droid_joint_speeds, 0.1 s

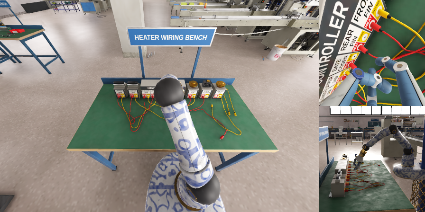R joints -35 41 -37 99 49 23 148, 658 61 82, 49 -1 -87, -87 -1 -49, 26, tips 0 28 103, 15 9 147, -15 9 147. Torso joints 540. Base. Head 0 49. Camera 18 151 711, 66 0 -75, 0 -100 0

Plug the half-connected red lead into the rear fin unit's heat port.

[0.03, -0.02, 0.02, 0.03, 0.02, -0.01, -0.04, 0.82, 0.000, 0.000, 0.000, 0.000, 0.000, 0.000, 0.000, 0.000, 0.000, 0.000, 0.000, -0.031, 0.00, 0.00, 0.00]
